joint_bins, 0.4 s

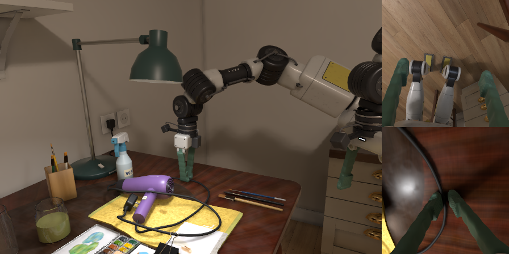R joints -12 147 40 67 -71 33 -21, 752 -474 14, 6 -4 -100, -64 -77 -1, 11. L joints 170 0 -86 102 -84 40 -164, 456 -27 115, -9 0 -100, 0 -100 0, 124. Torso joints 122. Camera 946 408 441, -23 -94 -27, -97 25 -4

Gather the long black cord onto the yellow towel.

129 127 129 130 128 127 129 19 128 128 128 128 128 128 128 255 128
